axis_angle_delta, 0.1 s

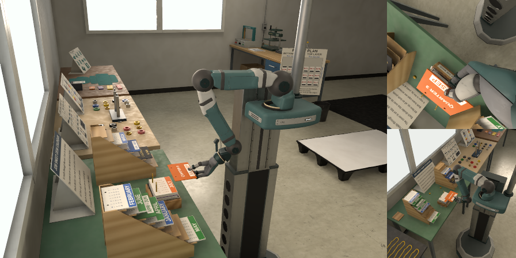R -42 -373 970, -15 -99 -6, -10 8 -99, 0, tips 15 40 124, 20 53 124, 5 53 125. Base. Camera 1238 -831 1750, -87 32 -38, 33 94 2

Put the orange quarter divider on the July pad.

position: -0.4 -3.0 1.0; rotation: 0.98 -0.18 0.11 5.0; thumb: 0.1 1.8 -0.7; index: 0.0 -1.0 -0.4; middle: 0.0 -0.5 -0.2
base: 0.0 0.0 0.0
